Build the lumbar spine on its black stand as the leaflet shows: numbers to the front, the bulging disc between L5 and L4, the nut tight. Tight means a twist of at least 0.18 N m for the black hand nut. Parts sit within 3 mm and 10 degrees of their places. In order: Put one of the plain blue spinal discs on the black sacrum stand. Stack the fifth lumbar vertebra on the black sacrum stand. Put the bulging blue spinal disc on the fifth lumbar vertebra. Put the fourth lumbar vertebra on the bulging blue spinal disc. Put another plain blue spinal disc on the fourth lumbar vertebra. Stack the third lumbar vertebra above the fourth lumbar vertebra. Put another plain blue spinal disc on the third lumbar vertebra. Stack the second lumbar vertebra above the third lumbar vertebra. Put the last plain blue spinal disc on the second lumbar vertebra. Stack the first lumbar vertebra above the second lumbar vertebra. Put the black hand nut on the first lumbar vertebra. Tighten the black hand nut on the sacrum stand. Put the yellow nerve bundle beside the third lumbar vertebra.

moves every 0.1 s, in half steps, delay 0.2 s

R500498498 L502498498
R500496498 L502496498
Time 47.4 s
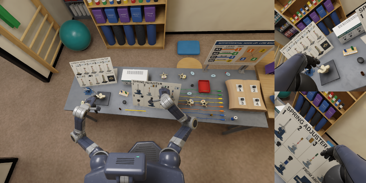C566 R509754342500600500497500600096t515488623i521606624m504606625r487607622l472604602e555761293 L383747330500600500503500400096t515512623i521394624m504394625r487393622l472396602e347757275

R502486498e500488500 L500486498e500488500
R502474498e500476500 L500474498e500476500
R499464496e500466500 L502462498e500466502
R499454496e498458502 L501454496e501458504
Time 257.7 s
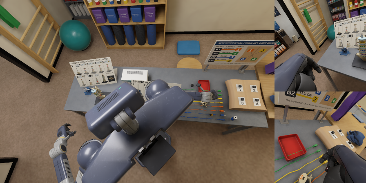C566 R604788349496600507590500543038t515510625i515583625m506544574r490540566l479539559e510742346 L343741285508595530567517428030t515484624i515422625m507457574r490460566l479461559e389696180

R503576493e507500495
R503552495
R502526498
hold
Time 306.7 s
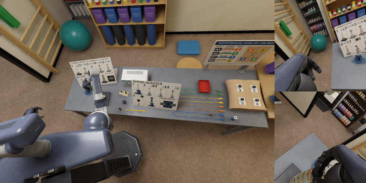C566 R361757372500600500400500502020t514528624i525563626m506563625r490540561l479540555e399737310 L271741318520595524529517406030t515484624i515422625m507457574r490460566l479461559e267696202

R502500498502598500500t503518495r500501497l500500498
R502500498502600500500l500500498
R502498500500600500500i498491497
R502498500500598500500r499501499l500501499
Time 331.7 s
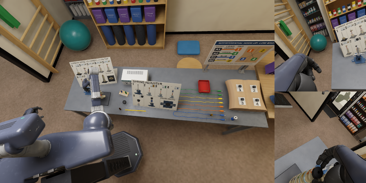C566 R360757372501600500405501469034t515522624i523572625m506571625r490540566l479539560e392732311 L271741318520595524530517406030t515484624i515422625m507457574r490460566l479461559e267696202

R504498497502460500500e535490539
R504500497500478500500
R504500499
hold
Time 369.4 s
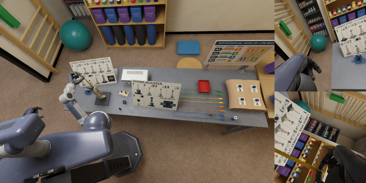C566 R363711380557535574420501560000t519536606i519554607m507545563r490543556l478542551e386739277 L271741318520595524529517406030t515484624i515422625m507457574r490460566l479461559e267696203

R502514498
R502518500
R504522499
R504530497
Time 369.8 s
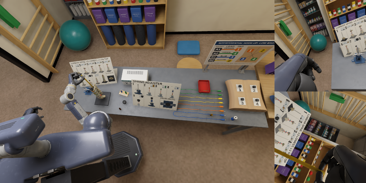C566 R363713380557534575420501560000t519536606i519554607m507545563r490543556l478542551e388740277 L271741318520595524529517406030t515484624i515422625m507457574r490460566l479461559e267696203

R502540498
R504550497
R504552499
R504552499
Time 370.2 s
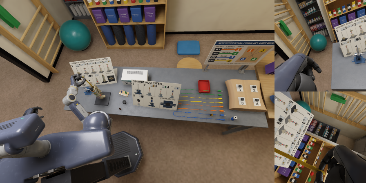C566 R363720380557534575420501560000t519536606i519554607m507545563r490543556l478542551e393742276 L271741318520595524529517406030t515484624i515422625m507457574r490460566l479461559e267696203

R502554498500500500500
R502552498e525508492
R504552499e521508492
R504554497
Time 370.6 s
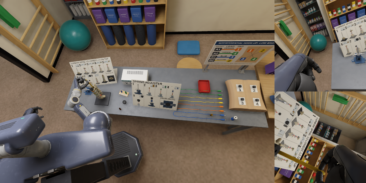C566 R363732380557534575420501560000t519536606i519554607m507545563r490543556l478542551e401746275 L271741318520595524529517406030t515484624i515422625m507457574r490460566l479461559e267696203

R504552497
R502550498
R502546500
R502538500
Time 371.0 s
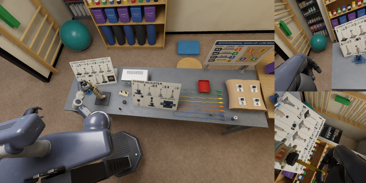C566 R363744380557534575420501560000t519536606i519554607m507545563r490543556l478542551e406747274 L271741318520595524530517406030t515484624i515422625m507457574r490460566l479461559e267696203

R504530499
R504526497
R502518498
R502514500
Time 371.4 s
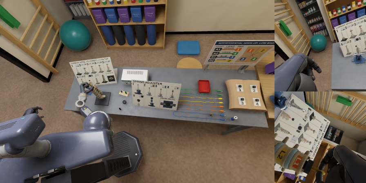C566 R363753380557534575420501560000t519536606i519554607m507545563r490543556l478542551e409748274 L271741318520595524529517406030t515484624i515422625m507457574r490460566l479461559e267696203

R504510499
R504506497
R502504498
hold
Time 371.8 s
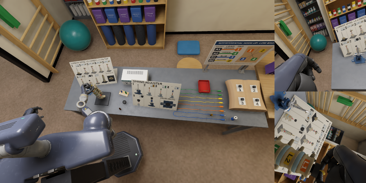C566 R363757380557534575420501560000t519536606i519554607m507545563r490543556l478542551e411748274 L271741318520595524529517406030t515484624i515422625m507457574r490460566l479461559e267696203

Rt500506497i501494496
Rt501507497i502492496
Rt501509496i502491495
Rt501510495i502490494
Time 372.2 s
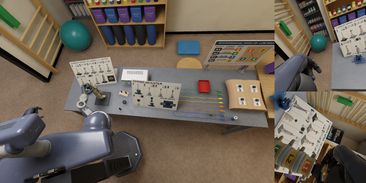C566 R363757380557534575420501560000t518536606i519554607m507545563r490543556l478542551e411748274 L271741318520595524529517406030t515484624i515422625m507457574r490460566l479461559e267696203

R502502500t502512493i501487491
R502502502498500500500t502513493
R503498506496500501500t502509496i502491494
Rt502510495i502490493
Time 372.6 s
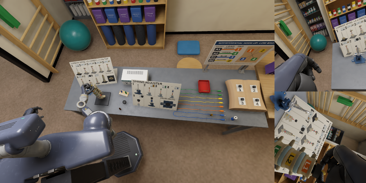C566 R363757380557534575420501560000t517536606i519554608m507545563r490543556l478542551e411748274 L271741318520595524529517406030t515484624i515422625m507457574r490460566l479461559e267696203

R504498501t502506497i501494495
Rt502505498i501494496
hold
Rt501505498
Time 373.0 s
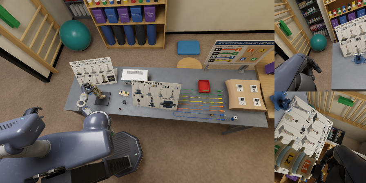C566 R363757381557535574420502560000t518536606i520554608m507545563r490543556l478542551e409748274 L271741318520595524530517406030t515484624i515422625m507457574r490460566l479461559e267696203

hold
Rt500503499i500497498
Rt499500500i499500500
Rt500498500i500501500
Rt500497501i500503500
Rt501496501i500504500
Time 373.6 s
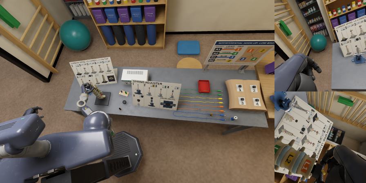C566 R363757381557535574420502560000t518536606i519554608m507545563r490543556l478542551e410748274 L271741318520595524529517406030t515484624i515422625m507457574r490460566l479461559e267696203

Rt500493501i499510500m500499503r500499502l500499501
Rt499486501i498517500m500499507r500497503l501498505
Rt498491499m500498507r500498506l500499504
Rt498493500i498509500m500500506r500499504l501498504
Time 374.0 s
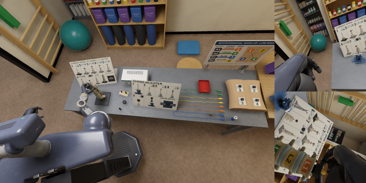C566 R363757381557535574420502560006t518531607i519560608m507544563r490543556l478542551e410748274 L271741318520595524529517406030t515484624i515422625m507457574r490460566l479461559e267696203

Rt499497499m500500505l500499504
Rr500500502l501499504
Rr500500502
Rr500500502
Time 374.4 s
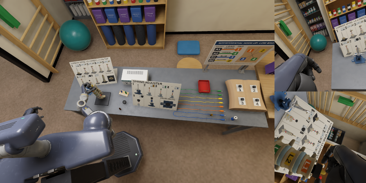C566 R363757381557535574420502560024t516520607i517574608m507543572r490540562l479539556e410748274 L271741318520595524529517406030t515484624i515422625m507457574r490460566l479461559e267696203

Rr500500502
Rr500500502
Rm500500501r500500502
hold
hold
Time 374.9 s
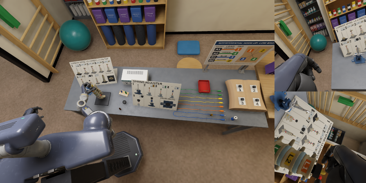C566 R363757381557535574420502560025t516519606i517575608m507543574r490540566l479539559e410748274 L271741318520595524529517406030t515484624i515422625m507457574r490460566l479461559e267696203

R502496498
R502492498
R501486496
R499478494
R494470489
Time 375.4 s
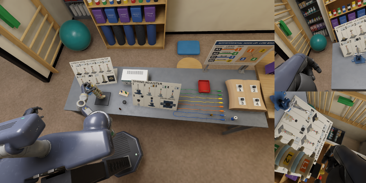C566 R363756381557535574420502560025t516519606i517575608m507543574r490540566l479539559e409748274 L271741318520595524529517406030t515484624i515422625m507457574r490460566l479461559e267696203

R491462483
R486456474
R478454463e476492490
R471452458
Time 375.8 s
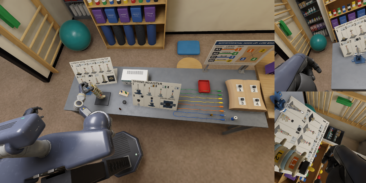C566 R361749378557535574420502560025t516519606i517575608m507543574r490540566l479539559e408748274 L271741318520595524529517406030t515484624i515422625m507457574r490460566l479461559e267696203

R470452456
R473456458
R477462461
R483468468
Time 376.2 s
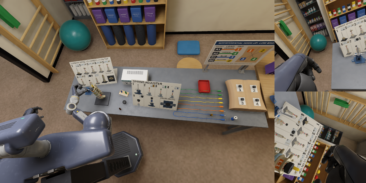C566 R354739369557535574420502560025t516519606i517575608m507543574r490540566l479539559e403746272 L271741318520595524529517406030t515484624i515422625m507457574r490460566l479461559e267696203

R488476478
R494486487
R497494494
hold
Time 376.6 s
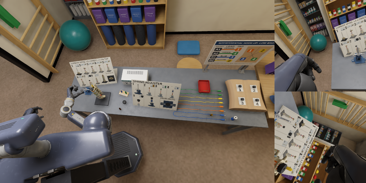C566 R350733363557535574420502560025t516519606i517575608m507543574r490540566l479539559e399745270 L271741318520595524529517406030t515484624i515422625m507457574r490460566l479461559e267696203

hold
hold
R504498499
hold
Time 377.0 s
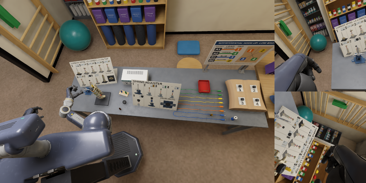C566 R349732363557535574420502560025t516519606i517575608m507543574r490540566l479539559e398745270 L271741318520595524529517406030t515484624i515422625m507457574r490460566l479461559e267696203

hold
hold
hold
hold
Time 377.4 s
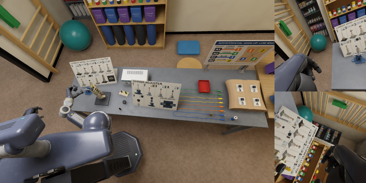C566 R349732363557535574420502560025t516519606i517575608m507543574r490540566l479539559e398745270 L271741318520595524529517406030t515484624i515422625m507457574r490460566l479461559e267696203

hold
hold
hold
hold
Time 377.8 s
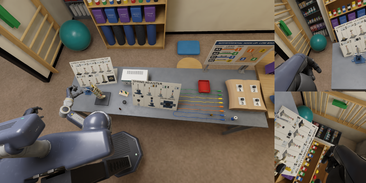C566 R349732363557535574420502560025t516519606i517575608m507543574r490540566l479539559e398745270 L271741318520595524529517406030t515484624i515422625m507457574r490460566l479461559e267696203

done
